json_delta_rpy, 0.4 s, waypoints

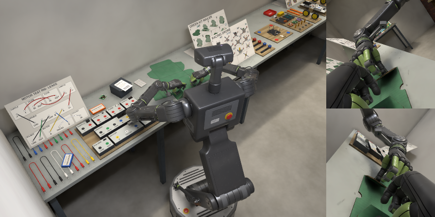R 478 -144 878, -5 50 -87, -7 86 50, 11, tips 17 28 106, 17 66 108, 6 43 74, -10 40 66, -21 39 60. L 468 -44 880, 4 -50 -87, -8 86 -50, 11, tips 17 -28 107, 18 -66 108, 6 -43 75, -10 -40 66, -21 -39 60. Base. Camera -917 671 2212, 67 -27 -69, -41 -91 -3

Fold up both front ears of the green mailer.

{"right": {"position": {"x": 7.3, "y": -23.0, "z": 42.4}, "rotation": {"roll": -10.0, "pitch": -4.1, "yaw": -0.2}, "thumb": {"thumb_x": -0.5, "thumb_y": -0.5, "thumb_z": 0.5}, "index": {"index_x": 0.0, "index_y": 1.0, "index_z": -0.6}, "middle": {"middle_x": -0.1, "middle_y": 0.1, "middle_z": 0.2}, "ring": {"ring_x": -0.5, "ring_y": 0.2, "ring_z": 0.8}, "little": {"little_x": -0.2, "little_y": 0.2, "little_z": 0.3}}, "left": {"position": {"x": 2.7, "y": 23.8, "z": 42.7}, "rotation": {"roll": 10.6, "pitch": -1.7, "yaw": 0.1}, "thumb": {"thumb_x": 0.0, "thumb_y": 0.6, "thumb_z": -0.3}, "index": {"index_x": 0.1, "index_y": -0.4, "index_z": 0.4}, "middle": {"middle_x": -0.2, "middle_y": 0.2, "middle_z": -0.2}, "ring": {"ring_x": -0.2, "ring_y": -0.5, "ring_z": -0.2}, "little": {"little_x": -0.5, "little_y": 0.0, "little_z": 0.3}}, "base": {"forward": 0.4, "left": 0.2, "turn_left": 0.0}}
